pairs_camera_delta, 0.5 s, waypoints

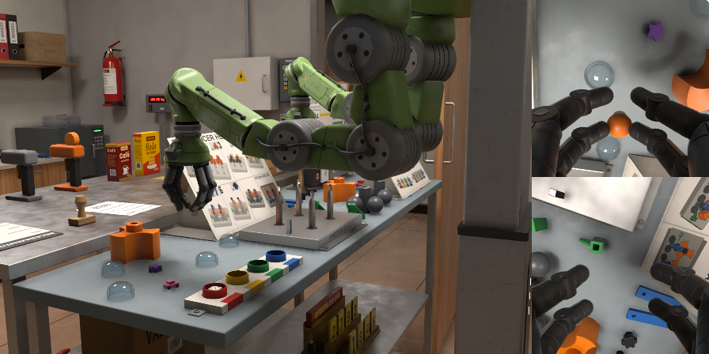R 108 -66 1716, 2 99 15, -99 -1 15, 53, tips 18 -35 147, 18 35 147, -18 35 146, -18 -35 146. L -168 61 1238, 1 99 16, -94 -4 33, 14, tips 19 16 145, 18 -14 145, -18 -17 147, -18 16 146. Base. Camera 1241, -2 -99 -15

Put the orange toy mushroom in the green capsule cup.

R: position x=-1 y=+0 z=+0 grip=+1 thumb thumb_x=+0 thumb_y=-1 thumb_z=+0 index index_x=+0 index_y=+0 index_z=+0 middle middle_x=+0 middle_y=+0 middle_z=+0 ring ring_x=+0 ring_y=+0 ring_z=+0 | L: position x=+4 y=+1 z=-6 rotation rx=-0.5 ry=+0.1 rz=-0.5 grip=-1 thumb thumb_x=+0 thumb_y=+0 thumb_z=+0 index index_x=+0 index_y=+0 index_z=+0 middle middle_x=+0 middle_y=+3 middle_z=-1 ring ring_x=+0 ring_y=-3 ring_z=-1 | base forward=+0 left=+0 turn_left=+0.0
